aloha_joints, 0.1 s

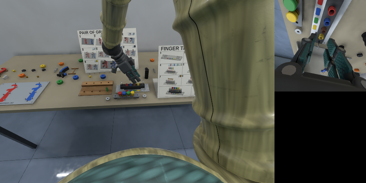R joints 153 -11 11 113 -27 -56 137, 630 -168 92, -11 -48 -87, 97 -23 1, 30. Torso joints 423. Base. Head -17 46. Camera 127 -24 513, 66 -20 -72, -29 -96 0
[2.667, -0.195, 0.196, 1.973, -0.464, -0.970, 2.387, 0.27, 0.423, 0.000, 0.000, 0.000, -0.299, 0.801]

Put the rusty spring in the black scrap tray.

[2.649, -0.205, 0.189, 1.980, -0.463, -0.944, 2.394, 0.23, 0.423, 0.000, 0.000, 0.000, -0.298, 0.801]
